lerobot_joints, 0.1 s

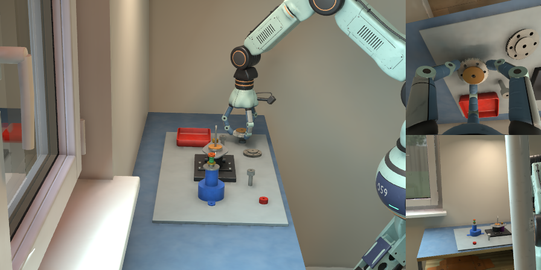R joints 50 39 91 10 45 -87, 331 -424 48, -1 0 -100, 86 51 0, 54, tips 0 -35 146, 30 17 146, -30 17 146. Torso joints 241. Base. Camera 1174 1484 781, -33 -88 -34, -94 34 3
{"j1.pos": 49.8, "j2.pos": 38.8, "j3.pos": 91.0, "j4.pos": 9.8, "j5.pos": 44.6, "j6.pos": -87.0, "grip.pos": 38, "thumb_x.pos": 0.0, "thumb_y.pos": -35.4, "thumb_z.pos": 146.2, "index_x.pos": 29.9, "index_y.pos": 17.4, "index_z.pos": 146.0, "middle_x.pos": -29.6, "middle_y.pos": 17.1, "middle_z.pos": 146.0, "t1.pos": 240.8, "forward.pos": 0.0, "left.pos": 0.0, "turn_left.pos": 0.0}

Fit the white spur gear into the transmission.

{"j1.pos": 46.9, "j2.pos": 34.5, "j3.pos": 91.1, "j4.pos": 8.7, "j5.pos": 48.5, "j6.pos": -82.9, "grip.pos": 27, "thumb_x.pos": 0.0, "thumb_y.pos": -27.3, "thumb_z.pos": 144.3, "index_x.pos": 20.0, "index_y.pos": 11.5, "index_z.pos": 143.3, "middle_x.pos": -19.9, "middle_y.pos": 11.4, "middle_z.pos": 143.4, "t1.pos": 240.9, "forward.pos": 0.0, "left.pos": 0.1, "turn_left.pos": 0.0}
